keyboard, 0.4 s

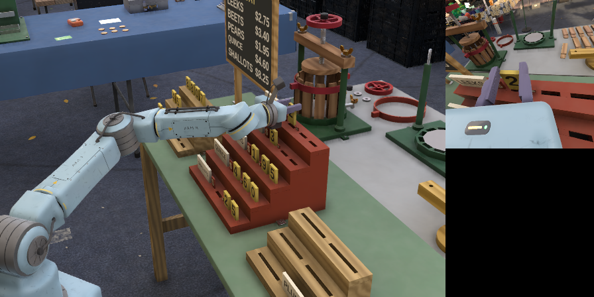R 183 632 1380, 82 7 57, 57 0 -82, 33. Base. Camera 893, -1 48 88, 100 3 0

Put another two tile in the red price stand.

> f4 w1 x33
